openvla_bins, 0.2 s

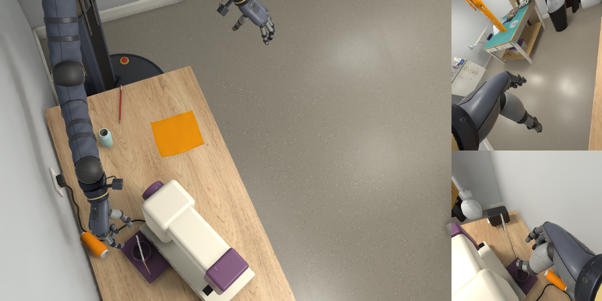R -291 241 1284, 49 50 71, -32 87 -38, 30, tips 15 16 124, 15 78 126, 6 43 74, -10 40 66, -21 39 60. L 86 -391 1500, -9 38 92, -92 -38 6, 96, tips 15 12 123, 21 -106 124, 4 -106 125, -13 -107 122, -28 -104 102. Camera 1629, 9 -38 -92

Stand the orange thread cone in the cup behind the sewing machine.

113 130 129 131 116 154 87 128 128 128 128 128 128 128 128 128 128 128 128 128 128 128 128 128 128 128 128 128 255 128 128 128 128 128 128 128 128 128 128 128 128 128 128 128
